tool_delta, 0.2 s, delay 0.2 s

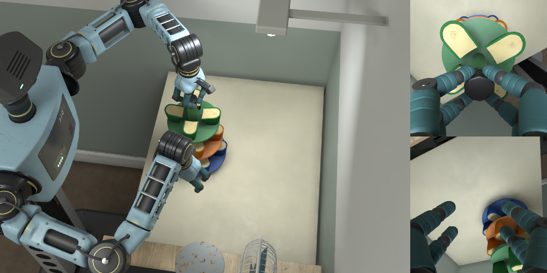R -92 1279 692, 9 99 14, -86 0 51, 55, tips 19 -36 131, 19 36 131, -19 36 131, -19 -36 131. L -87 1232 931, 0 100 0, -68 0 -74, 8, tips 20 12 128, 19 -12 129, -19 -13 129, -19 14 129. Base. Camera 1537, -3 84 54, 100 4 0

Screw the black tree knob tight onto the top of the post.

R501501499500500500501t500499500i500501500m500500500r500500500 L499501500500500621492t499482490i500533477m500535476r500464475 B500500500
